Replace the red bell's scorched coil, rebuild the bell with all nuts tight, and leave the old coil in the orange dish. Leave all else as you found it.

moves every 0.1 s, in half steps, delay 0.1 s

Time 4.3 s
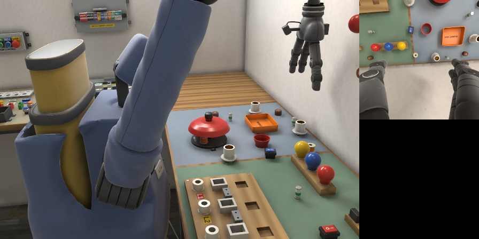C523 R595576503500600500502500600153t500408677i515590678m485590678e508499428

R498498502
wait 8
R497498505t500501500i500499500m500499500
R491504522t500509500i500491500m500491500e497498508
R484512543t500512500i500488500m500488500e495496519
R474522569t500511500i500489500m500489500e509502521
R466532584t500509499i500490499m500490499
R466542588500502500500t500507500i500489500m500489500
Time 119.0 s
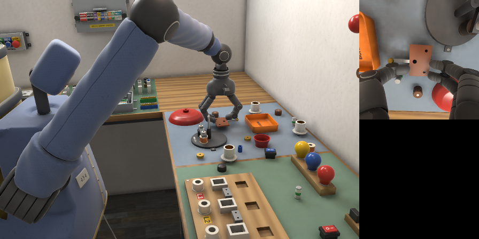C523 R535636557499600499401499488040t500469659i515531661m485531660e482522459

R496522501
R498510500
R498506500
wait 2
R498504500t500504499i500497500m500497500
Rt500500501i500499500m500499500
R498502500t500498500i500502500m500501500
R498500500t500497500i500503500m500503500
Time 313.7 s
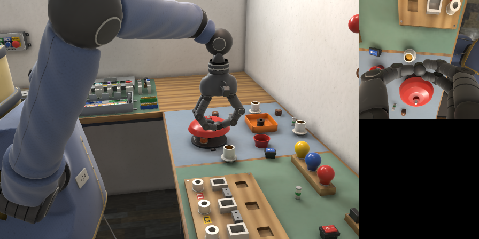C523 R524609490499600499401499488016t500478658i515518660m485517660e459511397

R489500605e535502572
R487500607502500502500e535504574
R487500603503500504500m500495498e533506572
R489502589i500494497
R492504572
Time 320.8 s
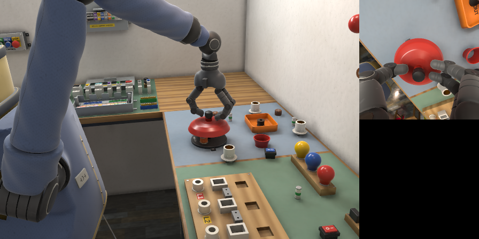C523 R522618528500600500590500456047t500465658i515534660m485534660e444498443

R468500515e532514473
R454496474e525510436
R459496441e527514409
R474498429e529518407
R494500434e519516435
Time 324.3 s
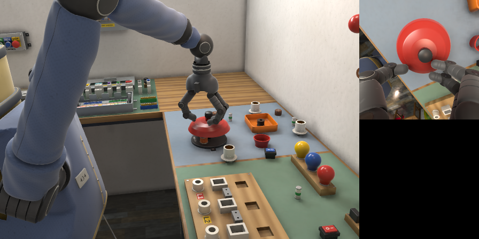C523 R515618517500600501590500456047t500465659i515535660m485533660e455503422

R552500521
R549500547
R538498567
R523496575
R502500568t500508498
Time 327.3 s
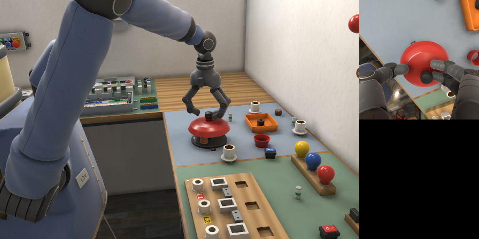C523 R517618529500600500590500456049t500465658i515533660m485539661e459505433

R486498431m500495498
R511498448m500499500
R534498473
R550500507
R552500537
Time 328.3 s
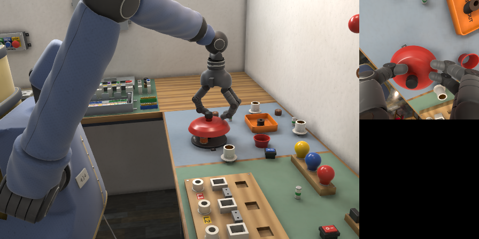C523 R527619532499600500590501456047t500465659i515534660m485534660e462507436

R447494498t500499500
R446496463t500499500e479488453
R453498442
R466498430m500495498
R486498431m500495498
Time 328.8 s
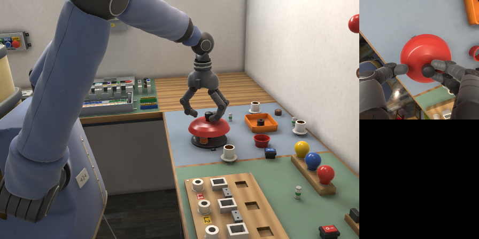C523 R515618526500600500590500456050t500465658i515538661m485536661e458504429

R511498448m500499499
R534498473
R550500509
R552500537
R543500560
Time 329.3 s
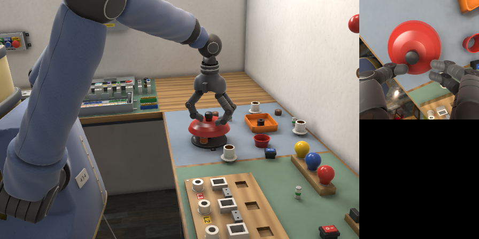C523 R522618518499600500590501456047t500465658i515534660m485534660e458505423

R529498573
R512500571t500508498
R486500557
R462496528t500502500
R447494498t500500501
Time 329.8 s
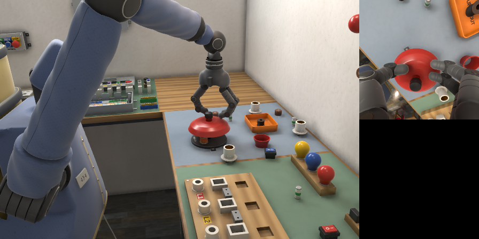C523 R525619534499600500590500456046t500465658i515534660m485534660e463507438

R444496466
R451498442500500500500t500499500
R468500430m500494499
R486498431i500498500e480496444
R511498448i500494499
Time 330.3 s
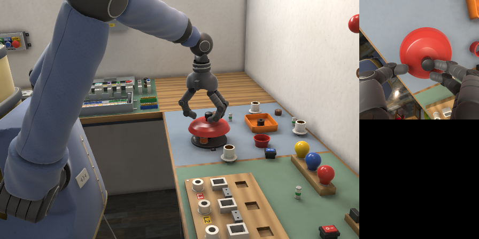C523 R515618522500600500590500456049t500465659i515537661m485534660e458504425

R534498473i500498500
R550500507
R552500537
R543498562
R529498573
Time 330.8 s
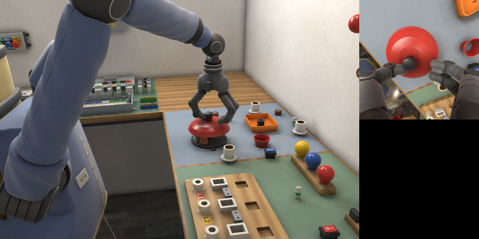C523 R524618521499600500590501456051t500460660i515534660m485533660e459505426

R512500571t500508498
R486500557
R460496528t500502500
R447496498t500500501
R446498465t500499500
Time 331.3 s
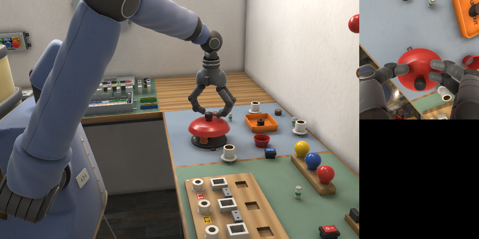C523 R522618534500600499590500456045t500466658i515534660m485533660e462506438

R453498442t500499500
R466498430
R486498431
R511498448i500494498m500499500e491498467
R534498473i500498499e501500496
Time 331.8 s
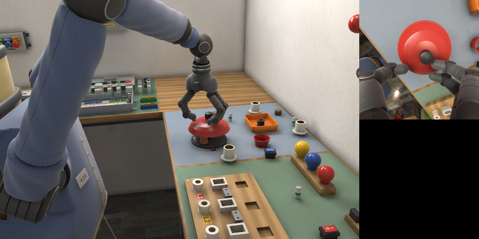C523 R515618518500600500590500456047t500465659i515535661m485534660e457505422

R550498509e516504530
R552500537e526510553
R543500562e528510569
R526498567t500500501i500496500m500496500
R495498533t500506499i500495500m500495500
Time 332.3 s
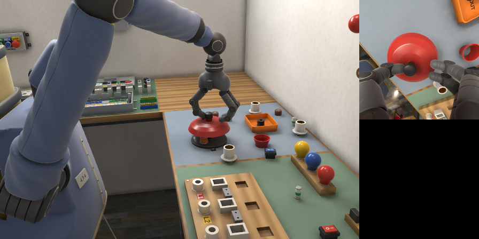C523 R526618525499600500590500456052t500459660i515533660m485534660e461506430

R458500492t500503499m500495500
R459496480t500501500i500499500m500499500
R481496493t500503499i500499500m500499500
Ri500497500m500498500
Rt500504499
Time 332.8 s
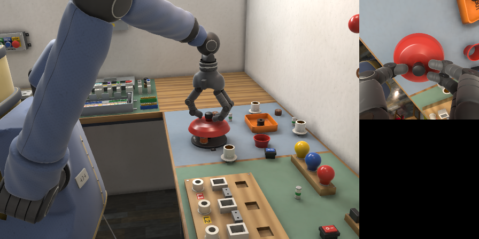C523 R521618525500600500590500456042t500465659i515529660m485529660e460505429

Rt500504500i500498500
R498496500t500503500
R498494500t500506499i500497499m500496499
Rt500505500i500495500m500495500
R498496502t500505500
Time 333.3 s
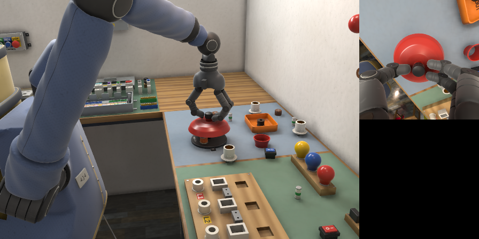C523 R521618525500600500590500456032t500471658i515526659m485526660e460505429

Rt500503501i500496501m500496501
Rt500503500i500496500m500496500
Rt500498500i500495500m500495500
Ri500495500m500495500
Ri500495500m500495500
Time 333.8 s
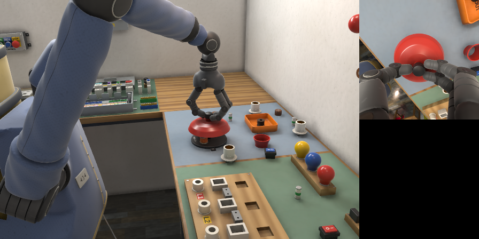C523 R521618525500600500590500456023t500474659i515519660m485519660e460505429

Ri500495500m500495500
Ri500495500m500495500
Rt500504499i500499499m500499499
Rt500508498i500497498m500498498
Rt500511496i500494496m500495496
Rt500513494i500491495m500491495
hold
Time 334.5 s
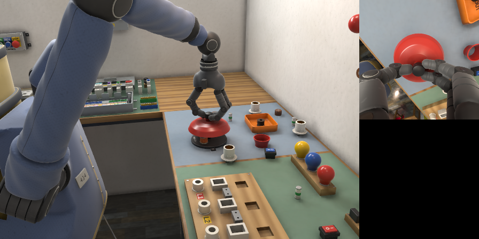C523 R521618525500600500590500456017t500476658i515515660m485515659e460505429

Rt500512495i500489495m500491496
hold
hold
R500498502500534500500
R498498500500566500500
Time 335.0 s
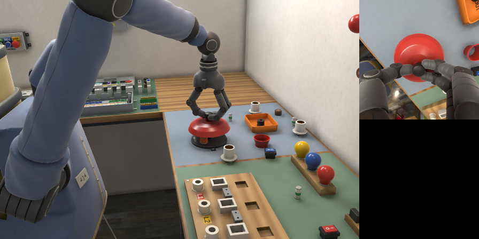C523 R521618525500600500590500456015t500477658i515514660m485513659e460505429

R498498500500580500500
R498498502498582500500
R498498502498580500500
R498498502498580498500e527520492
R500498500500582498500
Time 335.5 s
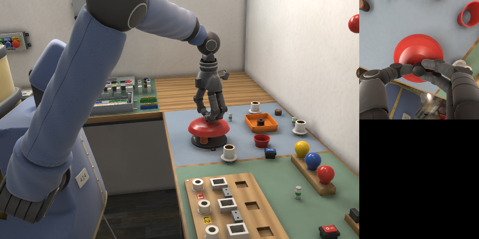C523 R521618525499600500542500409014t500477658i515514660m485513659e468510425

R498498502500582500500
R500498500500582500500e527520492
R500498502498582500500
R498498502498580500500
R498498500500580500500
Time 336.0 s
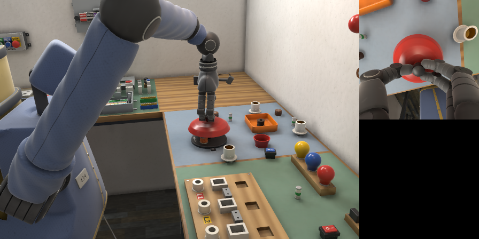C523 R520618525500600500469500405014t500477658i515514660m485513659e474515423

R498498500500580500500e523518493
R500498500498580500500t500512494m500493497e499498504
R498498500498582498500e497496505
R498498500498582498500
R500498500500580500500e504502497
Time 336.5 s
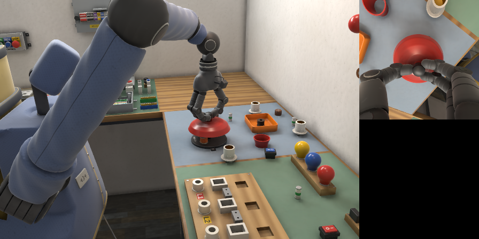C523 R520618525500600499413500451014t500477658i515514660m485513659e477517422

R498498500500580500500e496496499
R498498500500582498500
R498498500500582498500e504504497
R498498500500580498500e494496501
R498498502498580498500
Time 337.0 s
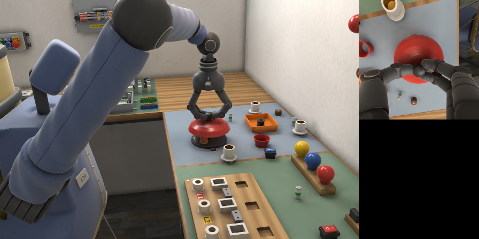C523 R521618525500600500403500523014t500478658i515513660m485514659e478518422

R498498502500582500500e498498502
R498498502500582500500e494494501
R498498500498582498500
R498498502498580498500e504504501
R498498502500580498500e494496503
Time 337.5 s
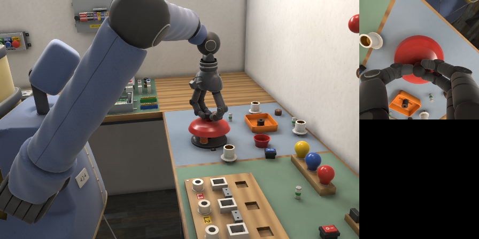C523 R521618525499600500444500583014t500478658i515513659m485515660e478518422

R498498502500578498500i500492496m500489496
R498498502500500500500
hold
hold
hold
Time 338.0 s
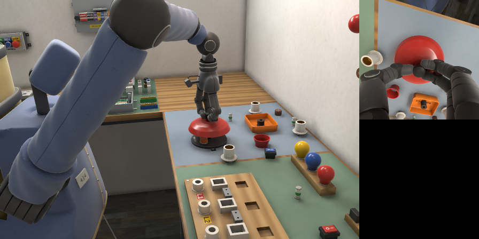C523 R520618525500600500470500595014t500478658i515512659m485515661e478518422

hold
Ri500493496m500489494
Rt500505497i500496498m500494497
R498496502t500499500i500500501m500500501
Rt500498500i500501500m500502500
R498494502t500497500i500503500m500503500
Rt500497499i500504499m500504499
R498494502t500500499i500502499m500502499
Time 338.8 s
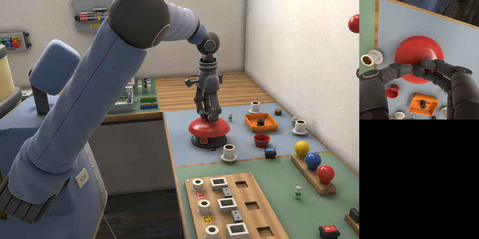C523 R520618525500600500470500595018t500475659i515514660m485517661e478518422

R498490500t500493500i500513500m500510500
R498480500t500488504i500524502m500517502
R498460502t500484513i500531515m500524515
R494440503t500482518i500521517m500520517
R479420505t500489514i500509513m500512513e453466511
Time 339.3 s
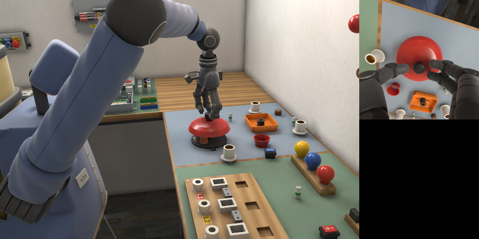C523 R520613525500600500470500595049t500463663i515536664m485533665e475516422

R460410504i500501506m500504505e433454512
R436414503e412446507
R420428504e415452500
R424446503
R440460505
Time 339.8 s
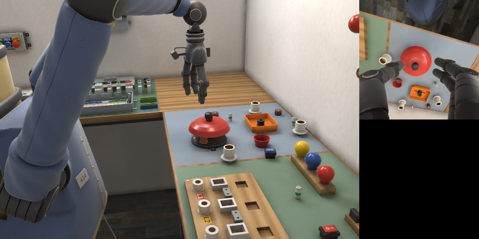C523 R508592526500600500470500595072t500452677i515547678m485546678e456504423

R460474504
R474484504
R486492502
R494496501498500500500
R498498502
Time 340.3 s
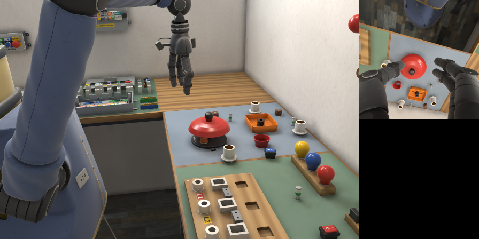C523 R498586526500600500470500595072t500452677i515547678m485546678e451501422

hold
hold
hold
hold
hold
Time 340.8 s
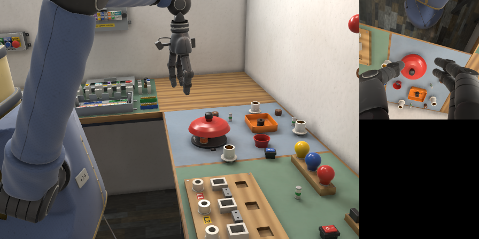C523 R498586526500600499470501595072t500452677i515547678m485546678e450501423

hold
hold
hold
hold
hold
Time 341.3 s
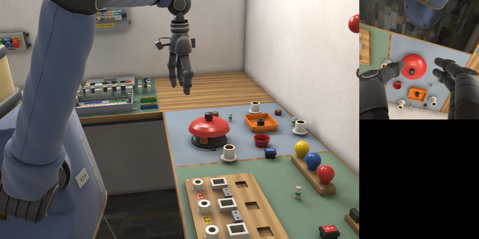C523 R498586526500600499470501595072t500452677i515547678m485546678e450501423

done
